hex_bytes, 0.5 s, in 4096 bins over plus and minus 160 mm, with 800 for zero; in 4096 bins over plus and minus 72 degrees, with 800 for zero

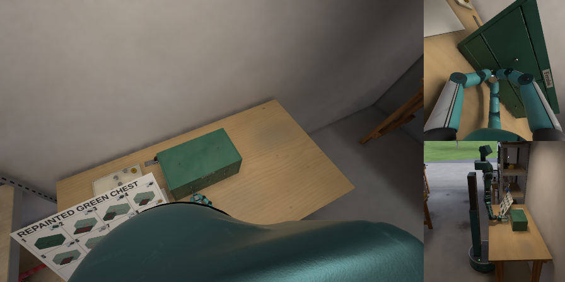R -68 827 243, -43 14 89, 75 -50 44, 13, tips 0 -16 151, 11 6 151, -14 8 151. Base. Head -26 57. Camera 876, 0 84 54, 100 0 0

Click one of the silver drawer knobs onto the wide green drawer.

7D87E18218027F3801DD2800800800800800800800800800800800800800800
